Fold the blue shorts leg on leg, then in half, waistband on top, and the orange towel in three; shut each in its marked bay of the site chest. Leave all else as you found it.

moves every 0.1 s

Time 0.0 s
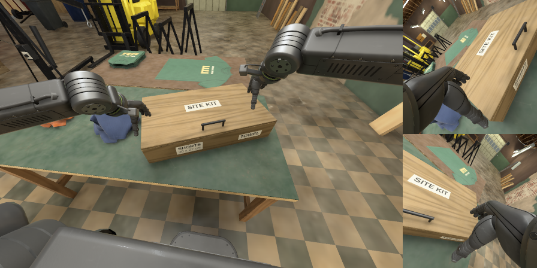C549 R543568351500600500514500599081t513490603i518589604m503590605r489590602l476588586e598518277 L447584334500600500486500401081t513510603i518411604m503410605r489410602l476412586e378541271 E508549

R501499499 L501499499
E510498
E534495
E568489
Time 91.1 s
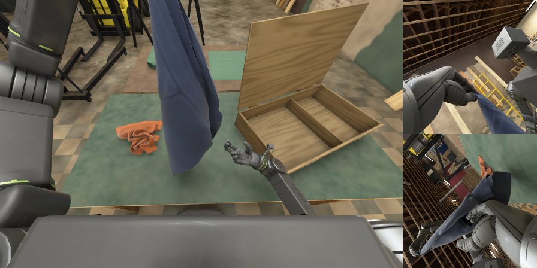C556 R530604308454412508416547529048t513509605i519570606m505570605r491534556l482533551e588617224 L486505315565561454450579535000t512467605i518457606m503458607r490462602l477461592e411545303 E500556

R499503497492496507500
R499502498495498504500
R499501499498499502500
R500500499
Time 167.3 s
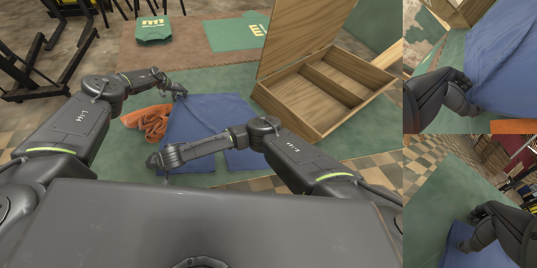C562 R453648284501600500402501520053t512506604i518572606m503572605r490573602l477573592e547592297 L468648385501600500410501456046t513490605i517432606m503432605r489431602l477430592e433570313 E504562

Ri500496500m500495500r500495500 Lt500496500m500505500r500505500l500504500
Ri500496500m500495500r500495500l500496500 Lt500495500i500505500m500505500r500505500l500504500
R500501499t500505500i500495500m500495500r500495500l500496500 Lt500496500i500505500m500505500r500505500l500504500
Rt500505500i500495500m500495500r500495500l500496500 Lt500496500i500505500r500505500l500504500
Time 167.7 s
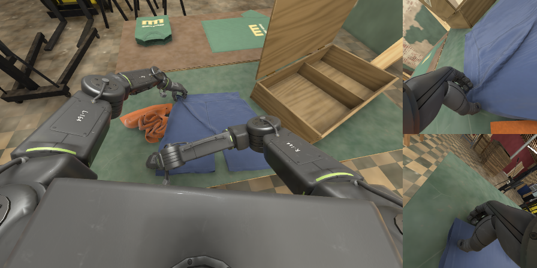C562 R452648284501600500402501520044t512509604i518566606m503565605r490567602l477568592e547592297 L469648385501600500410501456036t513485604i517436605m503437605r489437602l477435592e432570313 E504562

Ri500495500m500495500r500495500l500496500 Lt500496500i500505500m500505500r500505500l500504500
Ri500494500m500495500r500495500l500496500 Lt500496500i500505500r500505500l500504500
Rt501505500i500494500m500495500r500494500l500496500 Lt500496500i500505500m500504500r500505500l500504500
Rt501506500i500494500m500495500r500494500l500496500 Lt500496500i500506500m500505500r500505500l500505500
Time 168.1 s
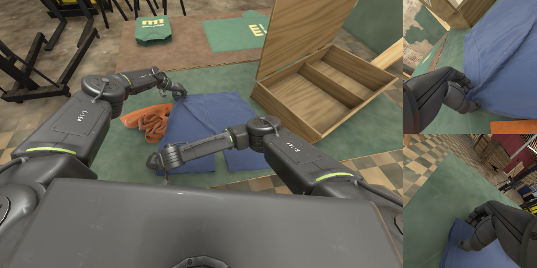C562 R452648284501600500402501520036t512510604i518559606m504559605r490560603l477563592e547592297 L468648385501600500410501456029t513481605i517439606m503441605r489443602l477440592e432570313 E504562

Ri500494500m500495500r500494500l500496500 Lt500496500i500506500r500505500l500505500
Ri500494500m500495500r500494500l500496500 Lt500495500i500506500m500505500r500505500l500505500
Rt501506500i500494500m500495500r500494500l500495500 Lt500495500i500507500m500505500r500505500l500505500
Ri500494500m500495500r500494500l500495500 Lt499495500i500507500m500505500r500505500l500505500
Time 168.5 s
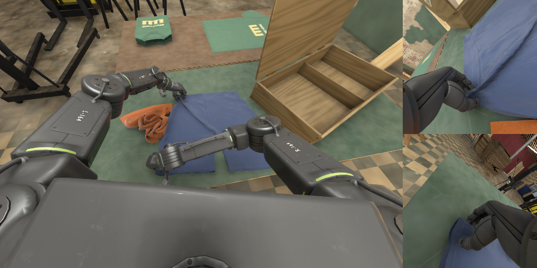C562 R452648284501600500402501520027t512513604i518552606m504553605r490553603l477557592e547592297 L469648385501600500410501456019t513477605i517444606m503446605r489449602l477446592e432570313 E504562

R500501500500500501500t500506500i500494500m500495500r500494500l500495500 Lt499495500i500508499m500505500r500505500l500505500
Rt500507500i500494500m500495500r500494500l500495500 Lt500494500i500509499m500505500r500505500l500506500
Ri500493500m500495500r500494499l500494500 Lt500494500i500508499m500505500r500505500l500506500
Rt501508500i500493499m500495500r500494499l500494500 Lt500493500i500504500m500505500r500505500l500506500
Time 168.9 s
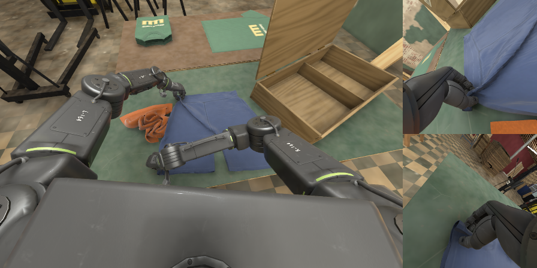C562 R452648284500600500402500520018t512515605i518546606m504547605r490546602l477551592e547592297 L468648385501600500410501456009t513472605i517451606m503451605r489455602l477453592e433570313 E504562

Rt501508500i500492498m500495500r500494500l500494500 Lt500493499i500501499m500505500r500505500l500506500
Rt501509500i500494498m500495500r500495500l500494500 Lt500492499m500506500r500505500l500506500
Rt501505500m500494500r500495500l500494500 Lt500491499m500506499r500505500
Rm500494499l501494500 Lt500494499i500502500m500502499r501500500l500501500
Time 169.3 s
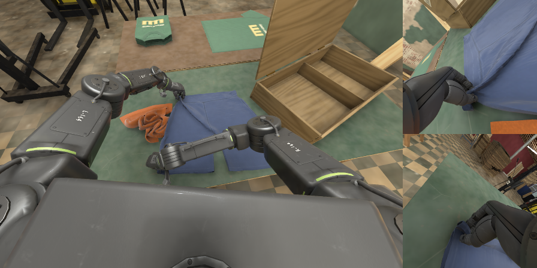C562 R452648284500600500402500520008t512519605i518539604m503541606r489540602l476543592e547592297 L468648385500600500410500456004t513469606i517451605m503454606r489461603l477459592e433570313 E504562

Rt502523494i499493497m500495497 Lt502477490i499512496m500507496r500499500
Rt505540482i497484491m501492494 Lt505462477i499522491m501512494r500499500
Rt508549470i496478486m501489492 Lt508454465i499527486m501516492
Ri496477485m502487493 Li499527485r500501500
